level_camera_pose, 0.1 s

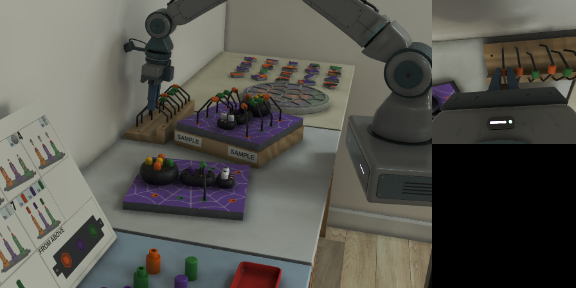R -147 529 1627, -9 100 2, 24 0 97, 13. Base. Camera 1419, 2 36 93, 100 -5 0
R463632657491600502524500597013 B500500500

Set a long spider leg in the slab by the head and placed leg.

R463632657491600502524500597000
